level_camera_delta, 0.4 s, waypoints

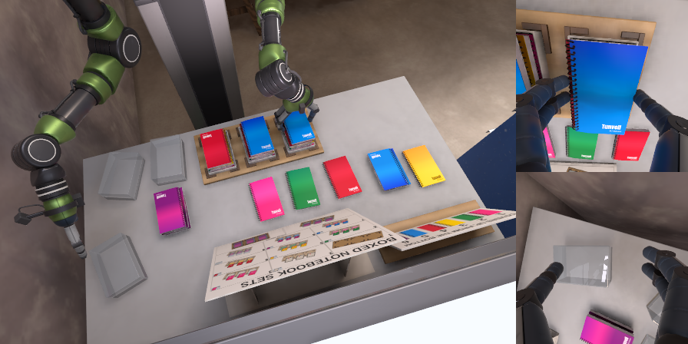R -508 720 154, -19 91 -37, -61 19 77, 102, tips 0 -60 146, 12 59 147, -12 59 146. L 76 811 533, 0 100 -1, 97 0 25, 79, tips 0 48 145, 12 -48 146, -12 -48 146. Base. Camera 881, -5 91 40, 100 6 0

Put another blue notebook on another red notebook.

R500500500500500500501t500500500i500500500m500500500 L500501500500500500509t500505500i500495500m500495500 B500500500
